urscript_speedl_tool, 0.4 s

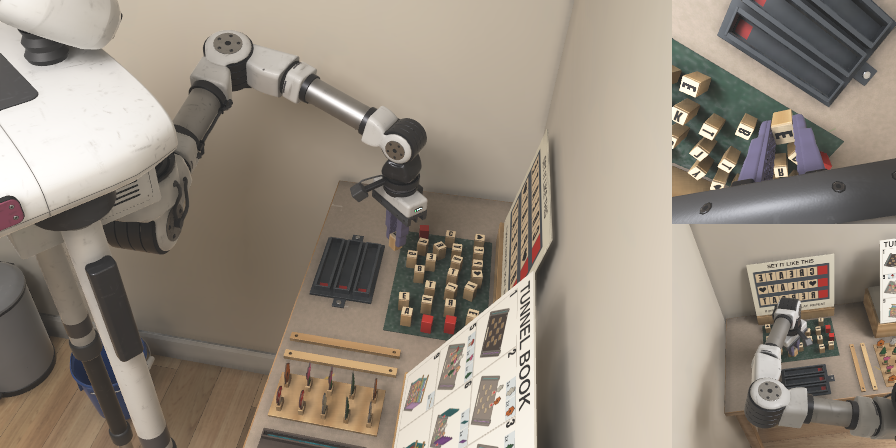R 116 880 1003, -1 100 0, -55 0 83, 19. Base. Camera 966, 0 65 76, 100 0 0

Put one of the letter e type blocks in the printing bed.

speedl(in_tool([0.018, 0.119, 0.014, 0.02, 0.00, -1.49]), a=5)
rq_move(225)
set_base([0.000, 0.000, 0.000])
